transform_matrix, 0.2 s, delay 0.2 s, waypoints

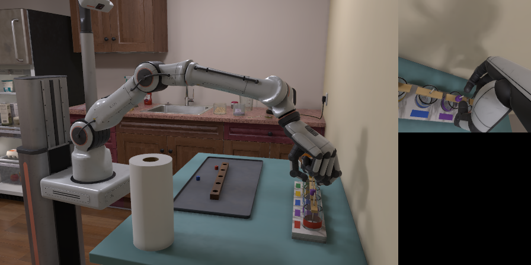R 874 7 119, -6 1 -100, 98 -21 -6, 11, tips 24 44 154, 25 90 156, 9 63 98, -14 57 88, -31 56 78. Base. Camera 938 -971 486, -39 89 -22, 92 40 0
matrix: 0.211 0.976 -0.059 0.874 0.978 -0.211 0.010 0.007 -0.002 -0.060 -0.998 0.119; gripper: 0.011; thumb: 0.024 0.044 0.154; index: 0.025 0.090 0.156; middle: 0.009 0.063 0.098; ring: -0.014 0.057 0.088; little: -0.031 0.056 0.078
base: 0.000 0.000 0.000

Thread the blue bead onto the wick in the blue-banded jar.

matrix: 0.346 0.937 -0.055 0.795 0.938 -0.346 0.011 0.039 -0.008 -0.055 -0.998 0.129; gripper: 0.012; middle: 0.008 0.063 0.104; ring: -0.014 0.057 0.092; little: -0.030 0.054 0.082
base: 0.000 -0.001 0.000
